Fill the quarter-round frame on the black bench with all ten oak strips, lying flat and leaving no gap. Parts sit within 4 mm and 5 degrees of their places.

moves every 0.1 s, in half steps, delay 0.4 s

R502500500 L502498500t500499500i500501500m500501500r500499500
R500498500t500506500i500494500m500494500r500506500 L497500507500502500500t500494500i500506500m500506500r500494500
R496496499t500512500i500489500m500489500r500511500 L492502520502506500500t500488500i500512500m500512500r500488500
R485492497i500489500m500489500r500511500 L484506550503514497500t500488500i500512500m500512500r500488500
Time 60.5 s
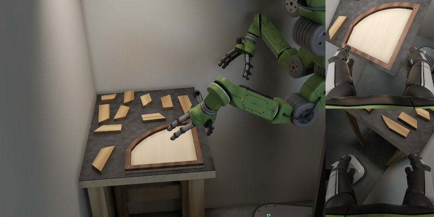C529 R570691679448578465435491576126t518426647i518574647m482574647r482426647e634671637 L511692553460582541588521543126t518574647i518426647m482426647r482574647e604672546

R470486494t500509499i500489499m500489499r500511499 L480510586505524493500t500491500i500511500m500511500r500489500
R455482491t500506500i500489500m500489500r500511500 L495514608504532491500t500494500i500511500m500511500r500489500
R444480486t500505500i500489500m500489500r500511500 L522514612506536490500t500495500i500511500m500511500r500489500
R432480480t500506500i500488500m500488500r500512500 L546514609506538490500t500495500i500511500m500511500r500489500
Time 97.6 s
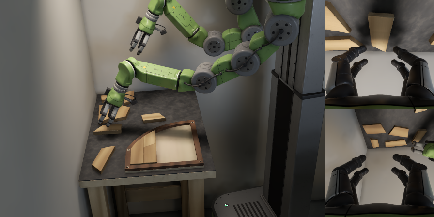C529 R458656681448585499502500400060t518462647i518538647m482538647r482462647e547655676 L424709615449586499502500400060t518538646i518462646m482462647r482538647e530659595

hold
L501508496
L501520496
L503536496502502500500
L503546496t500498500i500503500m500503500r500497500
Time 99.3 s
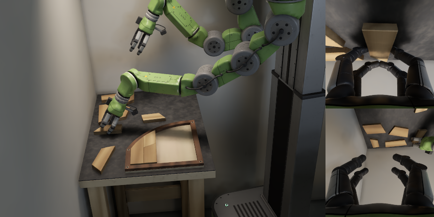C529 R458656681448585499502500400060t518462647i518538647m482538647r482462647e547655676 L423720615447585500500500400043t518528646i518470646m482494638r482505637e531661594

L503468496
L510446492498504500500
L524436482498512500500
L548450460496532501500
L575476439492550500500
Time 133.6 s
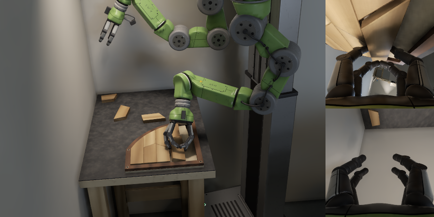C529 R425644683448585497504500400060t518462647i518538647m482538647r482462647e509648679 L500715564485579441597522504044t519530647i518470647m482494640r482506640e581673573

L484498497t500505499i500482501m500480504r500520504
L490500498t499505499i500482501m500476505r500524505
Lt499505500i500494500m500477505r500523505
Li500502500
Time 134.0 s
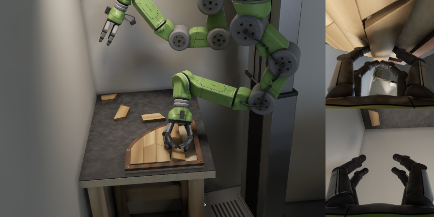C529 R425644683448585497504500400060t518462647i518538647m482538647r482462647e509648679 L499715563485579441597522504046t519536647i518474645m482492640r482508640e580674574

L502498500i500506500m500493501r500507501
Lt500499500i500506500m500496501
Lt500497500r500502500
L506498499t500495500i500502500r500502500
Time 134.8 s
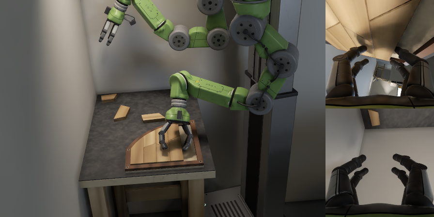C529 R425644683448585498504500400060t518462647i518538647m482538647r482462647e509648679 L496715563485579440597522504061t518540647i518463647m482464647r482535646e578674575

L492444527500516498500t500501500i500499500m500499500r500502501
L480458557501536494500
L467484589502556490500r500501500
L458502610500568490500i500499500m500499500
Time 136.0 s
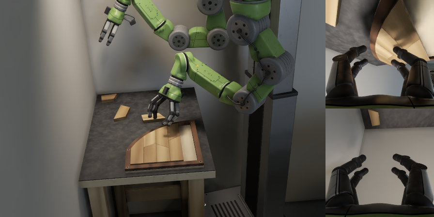C529 R425644683448585498504500400060t518462647i518538647m482538647r482462647e509647679 L481706605454583468567509426059t518538647i518462647m482462647r482538646e569674577

L481502549498532498500
L494502521500516500500
hold
hold
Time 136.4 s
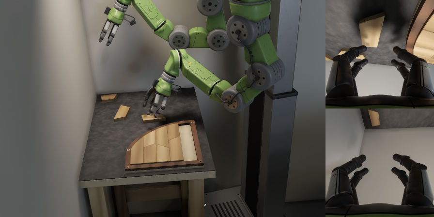C529 R424644683448585498504500400060t518462647i518538647m482538647r482462647e509647679 L471708630448584489522501403059t518538647i518462647m482462647r482538646e559677585

hold
L498508498
L498520498
L498536498
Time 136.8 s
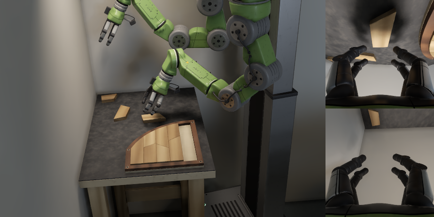C529 R425644683448585497504500400060t518462647i518538647m482538647r482462647e509647679 L470709634447585494512500401059t518538647i518462647m482462647r482538646e557677588

L501548496t500497500i500503500m500503500r500497500
L503540496t500492500i500508500m500509500r500492500
L502522498t500488500i500512500m500512500r500488500
L502508498t500488500i500512500m500512500r500488500
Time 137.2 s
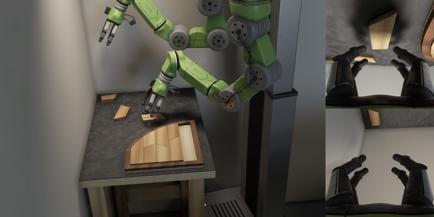C529 R424644683448585497504500400060t518462647i518538647m482538647r482462647e509647679 L469712634447585494512500401059t518538647i518462647m482462647r482538646e557678587

Lt500497499i500506499m500505499r500495499
Lt500484495i500525492m500521492r500480493
Lt500471488i500543480m500536482r500465483
Lt500464484i500549473m500541476r500460477
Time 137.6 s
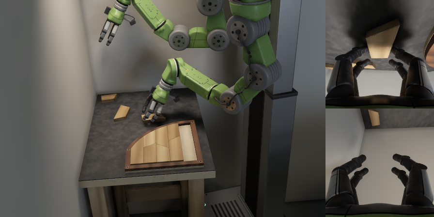C529 R425644683448585497504500400060t518462647i518538647m482538647r482462647e509647679 L469719634447585494512500401046t518530647i518468647m482471647r482530647e558679586

Lm500526485r500474485
Lt501461482i500552471m500523487r500476487
hold
Lr500476486
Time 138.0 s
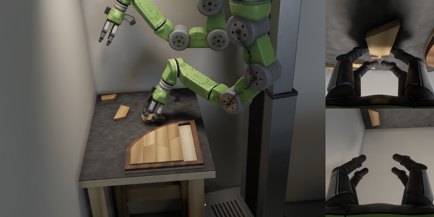C529 R424644683448585497504500400060t518462647i518538647m482538647r482462647e509647679 L469719634447585494512500401043t518529646i518470646m482495638r482506638e558679586

hold
L502498500t500464484i500550474m500521487r500478486
L502484500i500549475r500479487
L502468498502502500500t499465485i500549476m500520488r500480488
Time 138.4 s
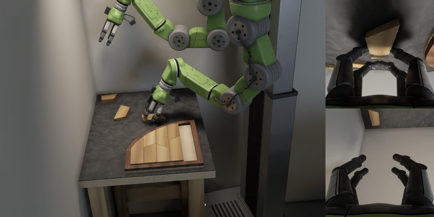C529 R425644683448585497504500400060t518462647i518538647m482538647r482462647e509647679 L469719634447585494512500401042t519528646i518470646m482496639r482505640e558679586

L508446493502508500500i500548476
L519434486500518500500
L539454471498542500500m500519488
L556482457498566500500
L567496445500580500500
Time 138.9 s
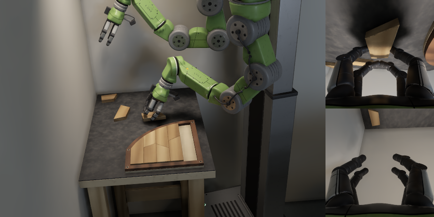C529 R424644683448585497504500400060t518462647i518538647m482538647r482462647e509647679 L469717634447585494511500401042t519528646i518470646m482495639r482505640e558679586

L572500442500584502500
L571500443500586502500
L570502447500586502500t501466486i500547477m500519489r500481489
L570502449500588502500
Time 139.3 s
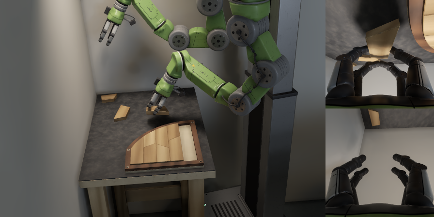C529 R424644683448585497504499400060t518462647i518538647m482538647r482462647e509647679 L476707629448585510480500402042t518528646i518470646m482495639r482505640e567678578

L568504451498588502500
L561508454498580500500
L552516458498568500500
L535516471498546500500
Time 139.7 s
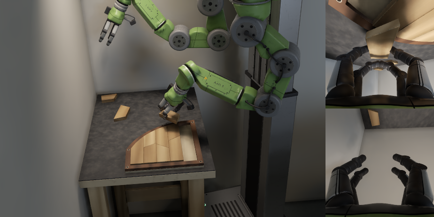C529 R425644683448585498504500400060t518462647i518538647m482538647r482462647e509647679 L492707617464584540426500433042t518528646i518470646m482495639r482505640e587675574

L517514485498522500500
L507508495498508498500
hold
L502500500498500500500
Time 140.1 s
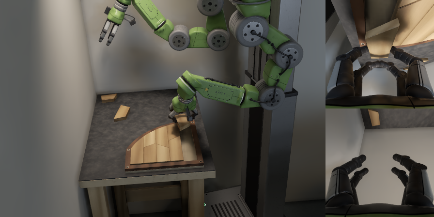C529 R425644683448585497504500400060t518462647i518538647m482538647r482462647e509647679 L506708608491584554401498485042t519528646i518470646m482495639r482505640e587673582

hold
hold
L502506500t500467486i501546478m500518489r500482489
L502514502
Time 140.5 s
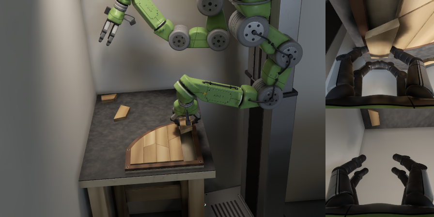C529 R425644683448585498504500400060t518462647i518538647m482538647r482462647e509647679 L508710606497584554400499495042t519528646i518470646m482495639r482505640e585673582

L500514502
L498510502t500466486i501547477r500481489
L496504501500500502500
L496502501
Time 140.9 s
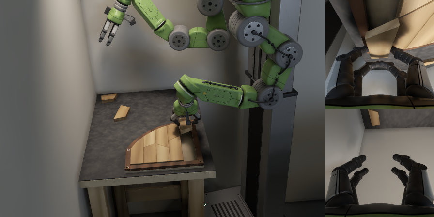C529 R425644683448585498504500400060t518462647i518538647m482538647r482462647e509647679 L508711606497585553400499495042t519528646i518470646m482495639r482505640e586673582

L500502502498500508500
L502504502499500514500t499468487i501547478
L504504503499500514500i501546478m500517490r500483490
L502504502500500510500t500476492i501536487m500513493r500487493
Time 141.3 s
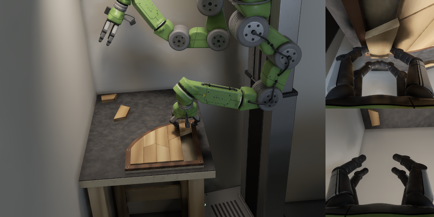C529 R425644683448585498504500400060t518462647i518538647m482538647r482462647e509647679 L508713607496585553400499495042t519528646i518470646m482495639r482505640e585674582

L501502504501500506500t501492498i500513498m500505498r500495498
L501504506t501501500i500500501m500499500r500501500
Lt500501500i500499500
Lt500501500i500498501m500499500r500501500
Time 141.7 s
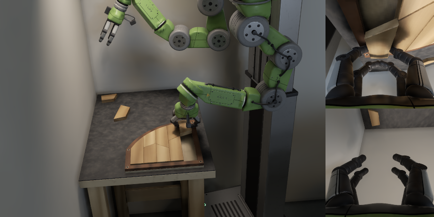C529 R425644683448585498504500400060t518462647i518538647m482538647r482462647e509647679 L508714607490585552400491495042t518528646i518469647m482495639r482505640e589675582

L501502504t500502500m500498500r500502500
Lt500505500i500495501m500492502r500508502
Lt500510500i500490501m500477505r500522505
Lt500508500i500488500m500476505r500524505
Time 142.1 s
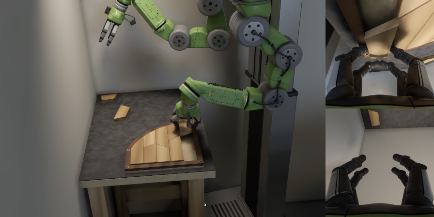C529 R425644683448585498504500400060t518462647i518538647m482538647r482462647e509647679 L508714607488584552401489496046t519530646i518468646m482494640r482507641e590675582

L504502501t500503500i500487500m500479504r500520504
Lt500498500i500488500m500488502
Li500489500r500506501
hold
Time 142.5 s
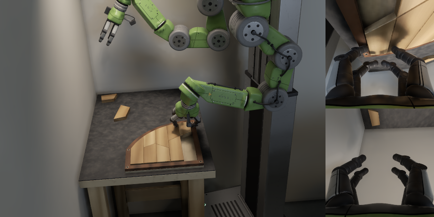C529 R425644683448585498504500400060t518462647i518538647m482538647r482462647e509647679 L508714608488584552401489496053t519534646i518466647m482486642r482515643e590675582

L504500499m500498500
L504486499
L500468502
L481452512500502500500i500505500
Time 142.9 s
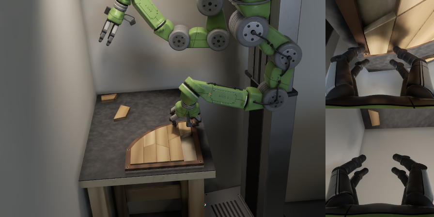C529 R424644683448585498504500400060t518462647i518538647m482538647r482462647e509647679 L507714608488584553401489496062t519537647i518459646m482465646r482534647e590675582

L457450528500504498500i500509500
L427470548501506496500i500510500
L401494563501508494500t500502500m500498500r500502500
L387506568501510496500
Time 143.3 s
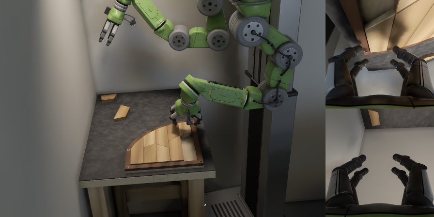C529 R425644683448585498504500400060t518462647i518538647m482538647r482462647e509647679 L507710608488584553401489495069t519536647i518451646m482464646r482536647e590674582

L385508572501510496500
L387508572499508496500
L387508572498508498500
L387508572500508498500
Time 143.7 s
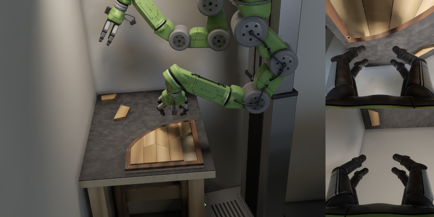C529 R425644683448585498504500400060t518462647i518538647m482538647r482462647e509647679 L493704618493584553400492500060t519536647i518460646m482463646r482536647e570675579

L387508570500508498500
L390508567500508498500
L399506562500506498500
L429504544500504500500
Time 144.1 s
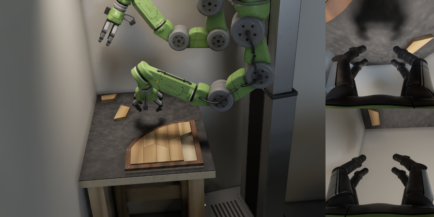C529 R424644683448585498504500400060t518462647i518538647m482538647r482462647e509647679 L467707633501585553400496508060t519538646i518461646m482462646r482538647e540673585

L462502523500502502500
L487500505
hold
hold
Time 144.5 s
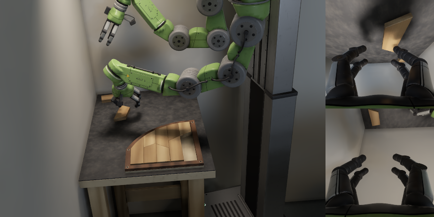C529 R424644683448585498504500400060t518462647i518538647m482538647r482462647e509647679 L444708649509584553401501515060t519538647i518462646m482462646r482538647e513662595

hold
L500510498
L500522498
L500538498
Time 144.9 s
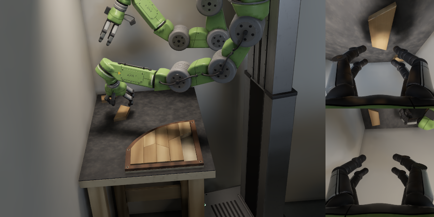C529 R425644683448585498504500400060t518462647i518538647m482538647r482462647e509647679 L439709652509585553401500516060t519538647i518462646m482462646r482538647e507658597

L502546498t500497500i500503500m500503500r500497500
L505538497t500492500i500508500m500508500r500492500
L502522498500500502500t500488500i500512500m500512500r500488500
L502508498t500488500i500512500m500512500r500488500
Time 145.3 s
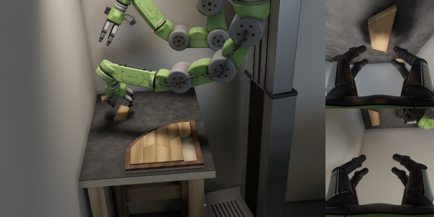C529 R424644683448585497504500400060t518462647i518538647m482538647r482462647e509647679 L438711652509585552401500516060t519538647i518462646m482462646r482538647e507658597

Lt500498499i500504499m500503499r500496499
Lt500486495i500523493m500519494r500480493
Lt500472488i500540482m500535483r500465482
Lt500464484i500548475m500542477r500459476
